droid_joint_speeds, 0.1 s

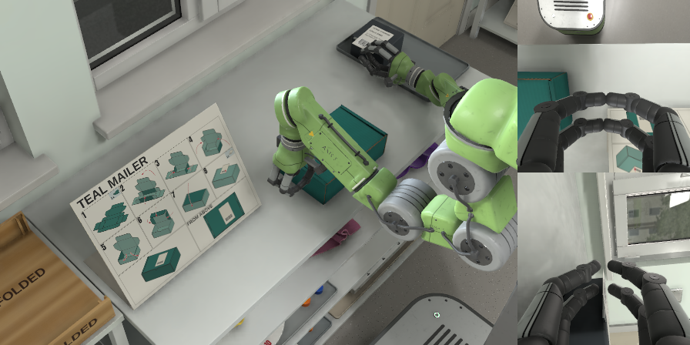R joints 24 12 5 57 126 -40 -106, 693 -335 82, 99 11 0, 0 -7 100, 8, tips 19 -11 147, 18 13 147, -18 13 147, -18 -15 146. L joints 5 -27 83 58 66 -155 -29, 455 231 150, -1 0 -100, 0 100 0, 0, tips 19 9 130, 18 -5 130, -18 -6 130, -18 7 130. Torso joints 702. Base. Camera -213 980 1370, 47 -45 -76, -69 -72 0

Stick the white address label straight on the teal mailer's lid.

[-0.01, 0.02, 0.00, -0.02, 0.01, 0.01, -0.01, 1.00, 0.000, 0.037, 0.000, 0.000, -0.013, 0.001, 0.000, -0.013, 0.001, 0.000, 0.023, 0.000, 0.00, -0.01, 0.00, 0.00, 0.00, 0.00, 0.00, 1.00, 0.000, 0.000, 0.000, 0.000, 0.000, 0.000, 0.000, 0.000, 0.000, 0.000, 0.000, 0.000, 0.000, 0.000, 0.000, 0.00]
